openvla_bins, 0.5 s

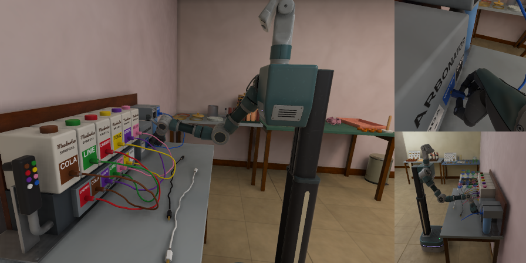R -290 96 1334, -53 84 13, 9 -9 99, 2, tips 16 33 107, 18 57 110, 7 45 63, -10 43 56, -22 41 51. Base. Camera 1290, 3 -97 -23

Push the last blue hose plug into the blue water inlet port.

121 127 128 128 129 130 0 128 128 128 128 128 128 128 128 128 128 128 128 128 128 128 128 128 128
